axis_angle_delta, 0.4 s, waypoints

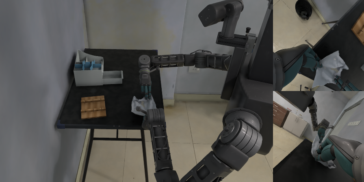R 500 -188 819, -21 42 -88, -27 84 47, 0, tips 14 41 125, 24 48 125, 6 50 127, -10 44 55. L 451 -38 826, 27 -93 -25, -13 -30 95, 0, tips 18 -46 125, 22 -57 128, 5 -39 121, -13 -47 122. Base. Camera 175 897 1737, 27 -74 -61, -94 -35 2

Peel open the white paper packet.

right position: 0.2 -0.1 -0.6; rotation: 0.00 0.00 1.00 0.5; thumb: 0.8 4.7 -2.9; index: -0.9 -2.3 -1.3; middle: -0.3 -2.4 -1.7; ring: 0.0 0.0 0.0
left position: 0.0 0.2 0.0; rotation: 0.78 -0.17 0.61 0.1; thumb: 0.4 -4.5 -3.0; index: -0.5 3.6 -1.8; middle: 0.1 0.5 -0.3; ring: 0.0 0.0 0.0
base: 0.0 0.0 0.0
